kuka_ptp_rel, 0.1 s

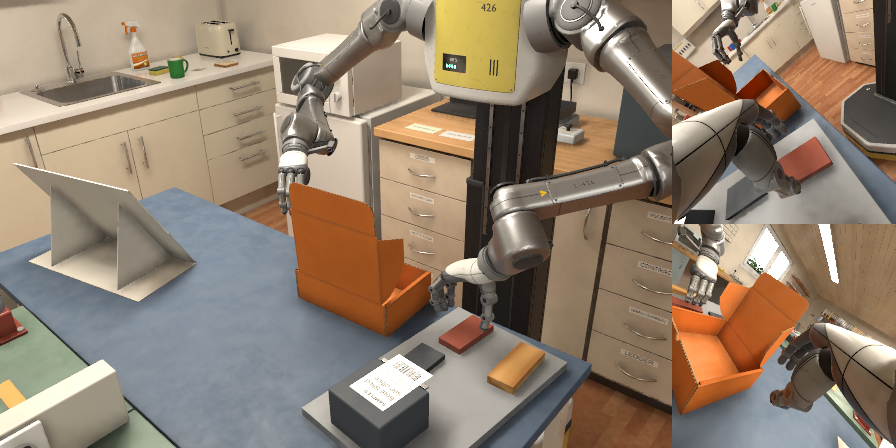R joints 3 57 -42 124 8 -21 37, 518 -207 1004, 37 29 -88, 69 55 47, 43, tips 14 22 135, 25 81 135, 6 80 136, -11 81 132. L joints 35 59 -56 104 97 -55 -62, 514 246 912, 0 -2 -100, 10 99 -2, 74, tips 11 -5 134, 25 -95 136, 7 -96 136, -11 -97 131. Torso joints 899. Base. Camera 1350 741 1592, -63 -63 -45, -68 73 -6

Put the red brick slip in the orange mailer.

R: PTP_REL {A1 0.05, A2 0.14, A3 0.04, A4 0.21, A5 0.07, A6 -0.14, A7 0.09}
R: GRIP(42.7)
L: PTP_REL {A1 -0.32, A2 -0.56, A3 -0.52, A4 -1.43, A5 0.22, A6 0.48, A7 -1.45}
L: GRIP(69.9)
L: SET_thumb({thumb_x 0.0, thumb_y -4.0, thumb_z 0.0})
L: SET_index({index_x -1.0, index_y 2.2, index_z 0.0})
L: SET_middle({middle_x 0.0, middle_y 1.0, middle_z 0.0})
L: SET_ring({ring_x 0.0, ring_y 1.0, ring_z 0.0})
SET_torso({t1 -1.5})
